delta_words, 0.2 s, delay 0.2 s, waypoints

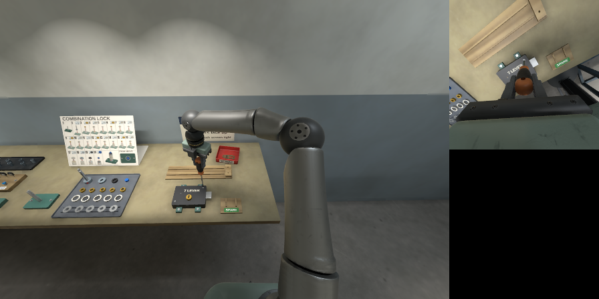R -112 534 523, 1 100 2, 90 0 -43, 31. Camera 751, 0 65 76, 100 0 0

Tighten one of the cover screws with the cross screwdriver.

R right 3 away 1 ccw 55 close 9
